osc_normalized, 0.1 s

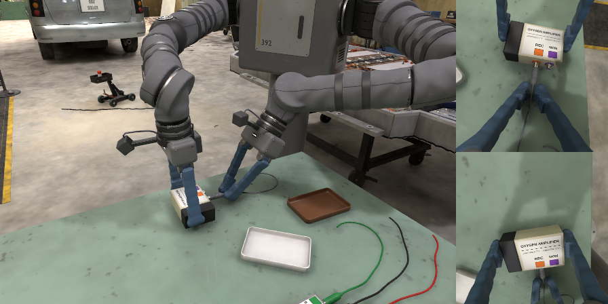R 629 48 29, -7 4 -100, -52 -85 0, 100. L 536 95 21, 49 -29 -82, -51 -86 0, 9. Camera 1050 423 438, -75 -48 -46, -55 84 1

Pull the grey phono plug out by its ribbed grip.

[0.000, 0.000, 0.000, 0.000, 0.000, 0.000, -0.40, 0.000, 0.000, 0.000, 0.000, 0.000, 0.000, 0.61]
